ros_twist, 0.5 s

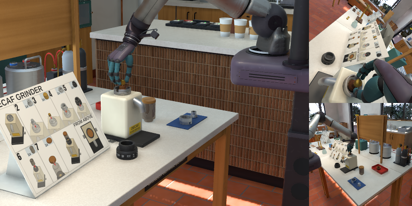R 569 74 220, -1 0 -100, 37 93 -1, 29, tips 15 25 124, 23 69 126, 6 69 126, -10 40 66, -22 39 60. Base. Camera -216 1616 675, 37 -88 -30, -92 -39 1

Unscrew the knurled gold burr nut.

twist: {linear: {x: -0.001, y: 0.000, z: 0.001}, angular: {x: -0.01, y: 0.00, z: -1.87}}
gripper: {position: 0.030}
thumb: {thumb_x: 0.000, thumb_y: 0.000, thumb_z: 0.000}
index: {index_x: 0.000, index_y: 0.000, index_z: 0.000}
middle: {middle_x: 0.000, middle_y: 0.000, middle_z: 0.000}
ring: {ring_x: 0.000, ring_y: 0.000, ring_z: 0.000}
little: {little_x: 0.000, little_y: 0.000, little_z: 0.000}
cmd_vel: {linear: {x: 0.000, y: 0.000}, angular: {z: 0.000}}
